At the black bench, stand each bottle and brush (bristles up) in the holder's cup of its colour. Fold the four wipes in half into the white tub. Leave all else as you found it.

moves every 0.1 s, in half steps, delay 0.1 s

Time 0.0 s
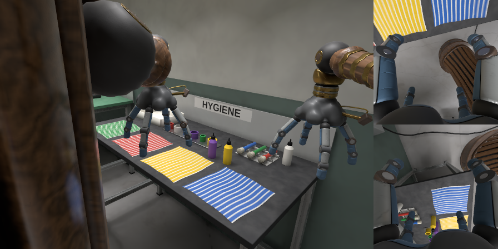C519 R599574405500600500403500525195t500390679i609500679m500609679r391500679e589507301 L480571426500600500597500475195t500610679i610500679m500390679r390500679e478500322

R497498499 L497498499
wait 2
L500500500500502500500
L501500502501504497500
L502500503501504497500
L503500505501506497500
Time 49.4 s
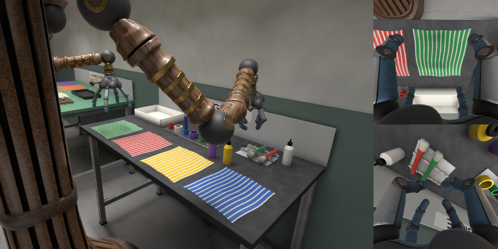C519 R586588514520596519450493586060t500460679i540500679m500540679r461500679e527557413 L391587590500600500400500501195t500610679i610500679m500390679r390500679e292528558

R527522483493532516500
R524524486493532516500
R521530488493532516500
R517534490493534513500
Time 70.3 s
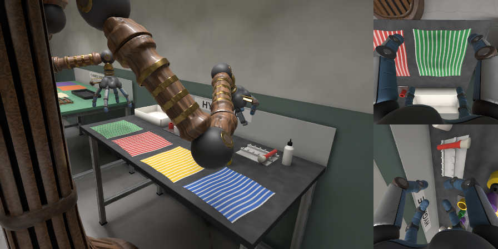C519 R572575510549574547413543523061t500460679i541500679m500540679r459500679e520559381 L391587590500600500400500501195t500610679i610500679m500390679r390500679e292528558

R550496479503520521500
R560496476503526526500
R560496476503526526500
R560496476503526526500
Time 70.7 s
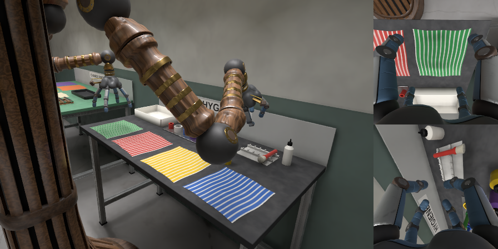C519 R583575506543580541412529537061t500460679i541500679m500540679r459500679e523557383 L391587590500600500400500501195t500610679i610500679m500390679r390500679e292528558

R560498476502528524500
R556500478501530522500
R555500479501530522500
R555500479501530522500
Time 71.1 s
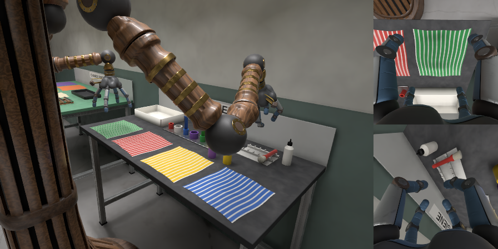C519 R596575501535587533418512556061t500460679i541500679m500540679r459500679e529553389 L391587590500600500400500501195t500610679i610500679m500390679r390500679e292528558

R553502480500530521500
R549504482497530520500
R549504484497530520500
R547506485497532520500
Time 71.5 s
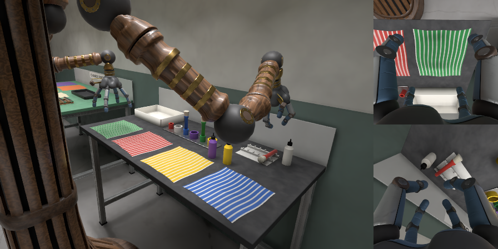C519 R606576497528592527430500572061t500460679i541500679m500540679r459500679e535547394 L391587590500600500400500501195t500610679i610500679m500390679r390500679e292528558

R542506486496532518500
R538508486495532516500
R536510487495532516500
R533514489493532516500
